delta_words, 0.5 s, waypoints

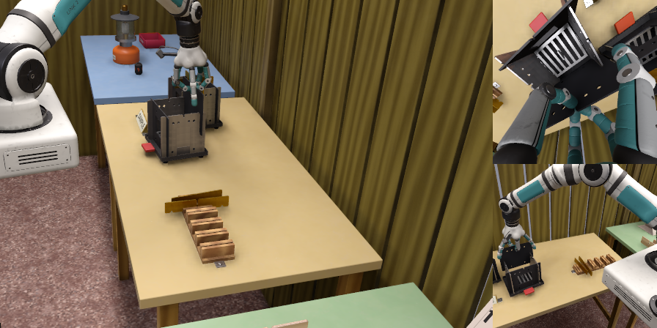R -128 616 1643, 8 100 4, 90 -9 43, 1, tips 0 -7 133, 89 -29 145, 5 8 134, -5 8 133, -89 -29 145. Base. Camera 1637, 3 47 88, 100 -7 0

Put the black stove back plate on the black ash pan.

R down 13 open 6t500520477i500500500m493482484r507482484l500500500 B500500500
